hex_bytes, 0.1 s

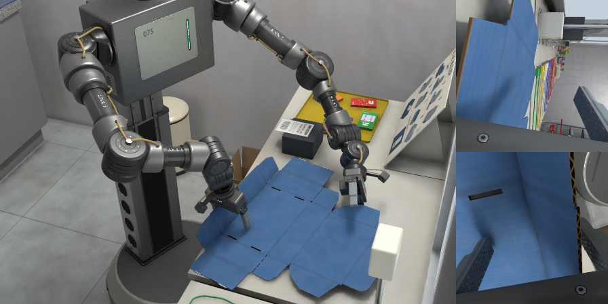R -39 1226 1335, 17 97 15, -80 5 59, 92. L 312 1178 1285, -11 24 -96, -27 -94 -21, 100. Base. Camera 1252, -3 59 80, 100 4 0

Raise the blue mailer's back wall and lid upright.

82B7F98547C57E580F298800800800800800800179800800800
